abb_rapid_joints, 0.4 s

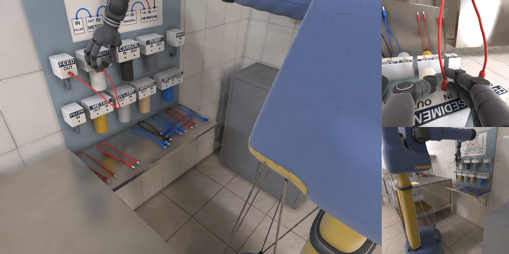R joints 92 8 -87 79 -70 -4 70, 880 244 1219, 21 36 -91, -5 93 35, 4, tips 0 -16 176, 15 6 178, -15 14 177. Torso joints 896. Base. Camera -124 678 1644, 58 -58 -57, -69 -73 4
MoveAbsJ [91.8,7.7,-86.9,78.5,-69.7,-3.8,69.6], vmax, fine, tool0;
g_MoveTo 3.6;
Set_thumb [0.0,-16.2,176.2];
Set_index [15.2,5.9,178.0];
Set_middle [-15.2,14.0,177.2];
Set_torso [896.2];
Set_base [0.0,0.0,0.0];

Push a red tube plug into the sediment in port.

MoveAbsJ [91.7,7.9,-86.8,79.5,-69.6,-4.3,70.1], vmax, fine, tool0;
g_MoveTo 19.1;
Set_thumb [0.0,-24.2,176.1];
Set_index [15.2,23.5,178.0];
Set_middle [-15.2,23.2,178.2];
Set_base [0.1,0.0,0.0];
